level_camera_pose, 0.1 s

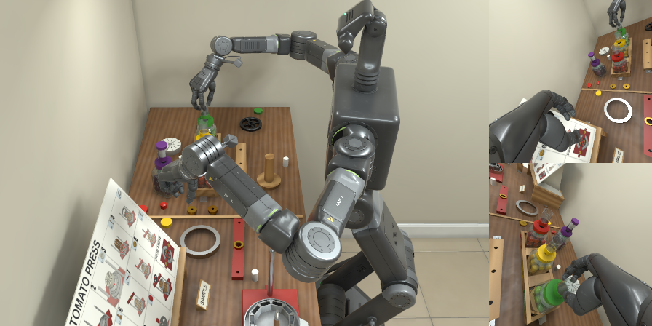R -140 992 1558, 0 100 0, -68 0 -74, 19, tips 13 31 122, 29 61 125, 6 69 126, -10 43 56, -22 42 51. L -150 857 929, 0 100 0, 72 0 -70, 26, tips 14 -26 124, 24 -67 125, 6 -67 125, -10 -40 66, -22 -39 60. Base. Camera 1191, 0 63 78, 100 0 0
R465748639500600500432500426019t500500500i500500500m500500500r500500500l500500500 L462714482500600500572500430026t500500500i500500500m500500500r500500500l500500500 B500500500

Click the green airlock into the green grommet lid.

R465748639500600500432500426004t509535482i492483492m500474487r500501499l501499501
